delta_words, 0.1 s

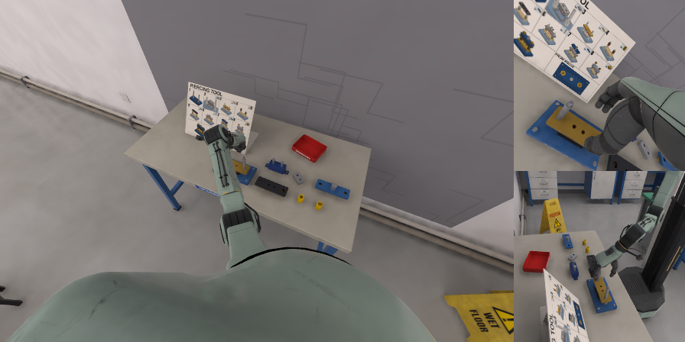R -111 763 657, 0 100 -1, 43 1 90, 66, tips 19 13 149, 31 98 150, 8 99 150, -13 48 80. Base. Camera 1713, 0 81 59, 100 0 0

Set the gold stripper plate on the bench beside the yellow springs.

R left 6 down 45 away 3 tipaway 1 close 1t500500500i500500500m500500500r500500500 B500500500
